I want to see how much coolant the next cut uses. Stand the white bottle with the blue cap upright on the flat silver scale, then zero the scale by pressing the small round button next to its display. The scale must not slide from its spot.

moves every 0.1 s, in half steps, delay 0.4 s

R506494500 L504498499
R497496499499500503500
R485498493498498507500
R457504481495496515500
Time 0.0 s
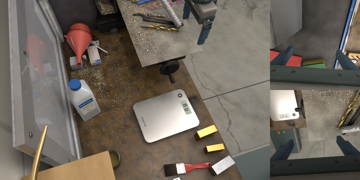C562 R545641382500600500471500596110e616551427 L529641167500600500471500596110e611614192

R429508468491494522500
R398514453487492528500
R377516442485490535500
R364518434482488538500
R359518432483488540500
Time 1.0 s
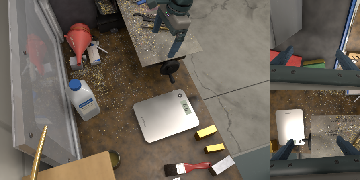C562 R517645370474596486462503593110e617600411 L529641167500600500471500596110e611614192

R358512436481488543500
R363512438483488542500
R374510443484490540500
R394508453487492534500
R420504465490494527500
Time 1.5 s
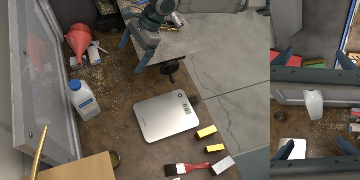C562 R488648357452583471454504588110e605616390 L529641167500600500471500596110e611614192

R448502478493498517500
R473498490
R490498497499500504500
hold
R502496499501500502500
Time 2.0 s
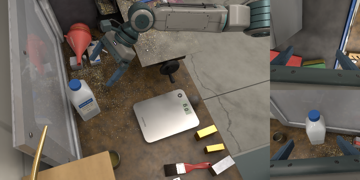C562 R467651348438568460447501585110e592620373 L529641167500600500471500596110e611614192

hold
hold
R498502494
R487510488500498500500
R469528477500496500500
R447550464500494500500
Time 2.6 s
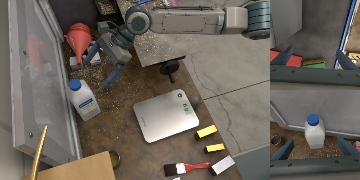C562 R463651347435564459447500585110e590620371 L529641167500600500471500596110e611614192

R433564454
R429570449500496500500
R438560452
R454546461
R473526473
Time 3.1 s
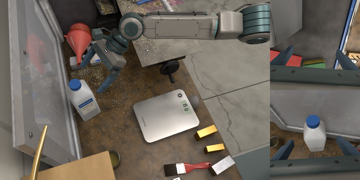C562 R458657343436564458445500584110e585618365 L529641167500600500471500596110e611614192

R491512486
hold
R506498498500500500460
R504494499500500500460
R504494499500500500460
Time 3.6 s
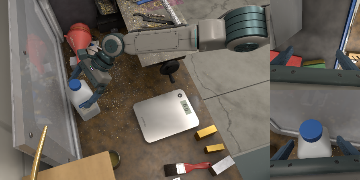C562 R446668336437564457444500583110e569607351 L528641167500600500471500596110e611615192

hold
hold
hold
R506494500501500502470
hold
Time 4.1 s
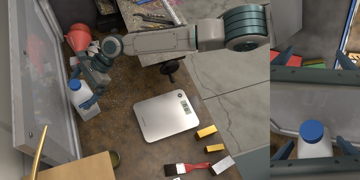C562 R446668336437564457444500583110e568605349 L529641167500600500471500596110e611615192

hold
R504490501
R504480501
R504464499
R506444498
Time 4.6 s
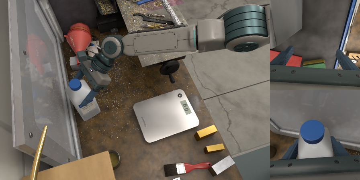C562 R446668335436564457444500583075e568605349 L529641167500600500471500596110e611615192

R508438497500500500500
R508442497
R506456498
hold
R504486499
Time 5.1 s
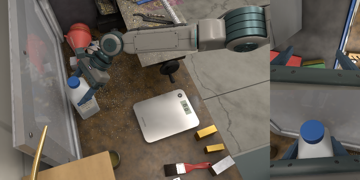C562 R446664336437564457444500583075e570607350 L528641168500600500471500596110e611615192

R504490499
hold
L504496499
hold
hold
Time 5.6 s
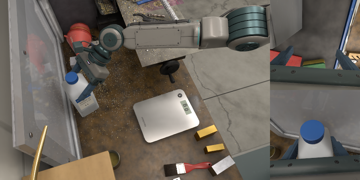C562 R446658336437565457444500583075e571609352 L529641167500600500471500596110e611615192

R506492498
R508490497
R509486497
hold
hold
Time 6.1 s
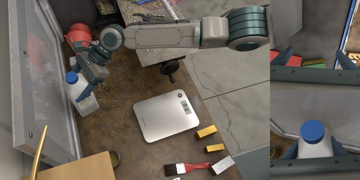C562 R446658336437565457444500583075e571609352 L528641167500600500471500596110e611614192

hold
hold
R518494498
R537492495501502502500
R569492492501504502500
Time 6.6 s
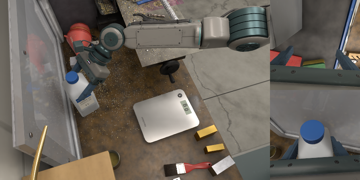C562 R447657335437564457444500583075e572610353 L528641167500600500471500596110e611614192

R600490488499506503500
R626490485498508501500
R642490481498508501500
R652490480498508501500
R654490479498508501500
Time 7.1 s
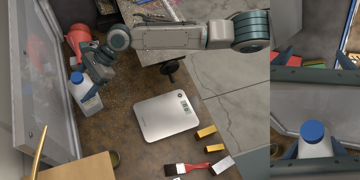C562 R452657335436565458445500584075e577615355 L528641167501600500471500596110e611614192

R656490478498508501500
R655490481501508502500
R655492481501510502500
R655492481501510502500
R646498482498508501500
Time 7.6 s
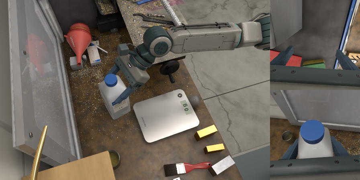C562 R480657332434564462450500587075e603629368 L529641167500600500471500596110e611614192

R632504483498508501500
R597520487
R561534491
R530538496
R514532497
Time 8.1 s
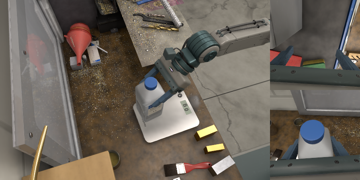C562 R509656328431564466456500590075e627633381 L529641167500600500471500596110e611614192

R506518498
hold
hold
hold
R504496501
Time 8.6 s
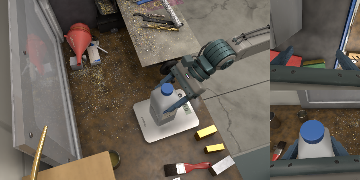C562 R518663327431564467458500591075e639635382 L528641167500600500471500596110e611614192

hold
R502498499500500500525
hold
hold
hold
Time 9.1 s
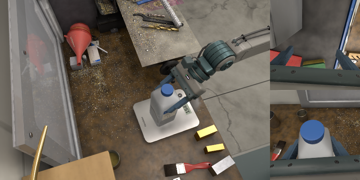C562 R518663327430564467458500591075e640635381 L529641167500600500471500596110e611614192

hold
hold
R504496501
R515496505
R530494513
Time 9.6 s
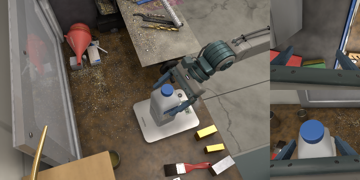C562 R518664327431564467458500591100e640635381 L529641167500600500471500596110e611614192

R555492523
R579492536500500500460
R602500547501502497460
R614514553502502495460
R614542553505504490500
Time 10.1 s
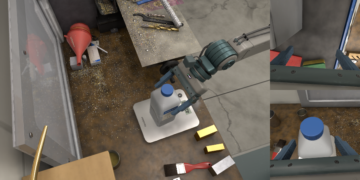C562 R521663328430564467458500591100e641634383 L528641167500600500471500596110e611614192

R603568550505508485500
R571594551508510480460
R538606552510512480460
R502602548510510480460
R481588541507510483460
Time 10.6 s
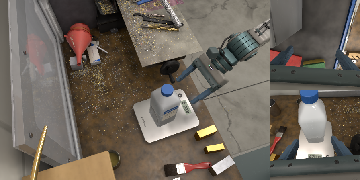C562 R540667338432567469459500591073e653622399 L529641167500600500471500596110e611614192

R471566532505508485460
R472546523503506490460
R482524515502502495480
R492510507
R498500501502500499500
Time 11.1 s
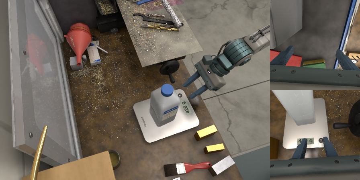C562 R544686347439576478466500594031e659624397 L529641167500600500471500596110e611614192

R500498500
hold
hold
hold
hold
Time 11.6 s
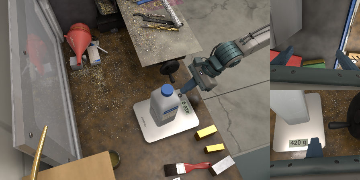C562 R541691350442579480467500594000e655627394 L529641167500600500471500596110e611614192

hold
hold
R502498499
R500500500
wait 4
R497506497
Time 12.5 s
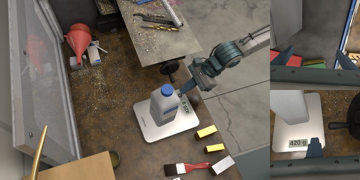C562 R541691350442579480467500594000e655627394 L529641167500600500471500596110e611614192

R492516494
R492524494
R492528494
R497528497
R499524498
R502516499
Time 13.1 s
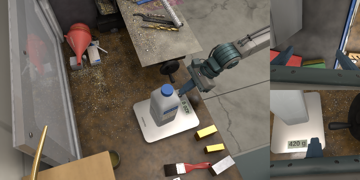C562 R540693349442579480467500594000e654628392 L529641167500600500471500596110e611614192

hold
hold
hold
hold
hold
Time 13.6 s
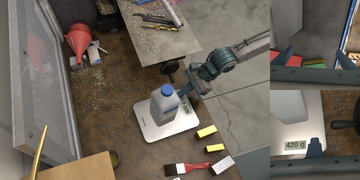C562 R539697349441578480467500594000e654631388 L529641167500600500471500596110e611614192

R504494499
R506478500
R518454502
R536432504
R557410505
R572394504500500500540
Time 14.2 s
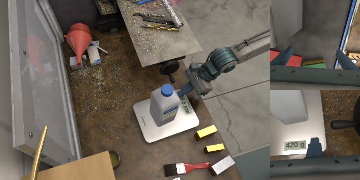C562 R539697349441578480467499594000e654631388 L529641167500600500471500596110e611614192

R577390502500500500540
R574394499500500500540
R561414497500500500540
R545436497498500501540
R528462496498500501540
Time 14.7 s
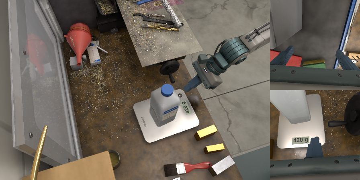C562 R545684350442579480468500595000e657621400 L529641167500600500471500596110e611614192

R516478497500498500540
R508490497500498500532
hold
R502496499500500500500
hold
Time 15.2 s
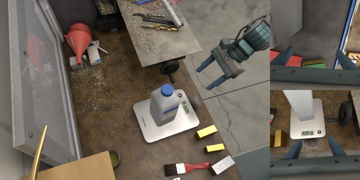C562 R556669350441579480468500595078e656602416 L529641167500600500471500596110e611614192

hold
hold
hold
hold
hold
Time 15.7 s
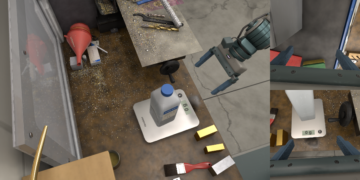C562 R557668350442579480467500594110e656600417 L529641167500600500471500596110e611614192

hold
hold
hold
hold
hold
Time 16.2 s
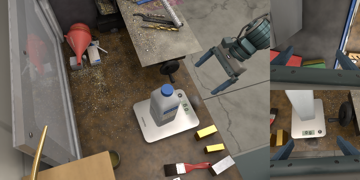C562 R557668350442579480467500595110e656600417 L529641167500600500471500596110e611614192

done
